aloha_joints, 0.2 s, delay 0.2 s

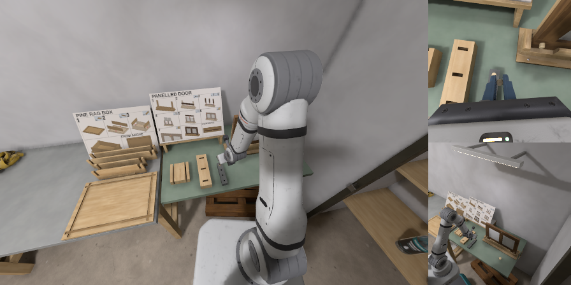R joints -14 25 140 -12 -16 0, 489 124 110, 47 18 -86, 45 -89 6, 12. Torso joints 535. Base. Camera 3 155 766, 68 4 -73, 6 -100 0
[-0.253, 0.439, 2.448, -0.209, -0.281, -0.008, 0.11, 0.535, 0.000, 0.000, 0.000]

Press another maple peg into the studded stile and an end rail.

[-0.109, 0.419, 2.478, -0.269, -0.573, -0.205, 0.00, 0.535, 0.000, 0.000, 0.000]
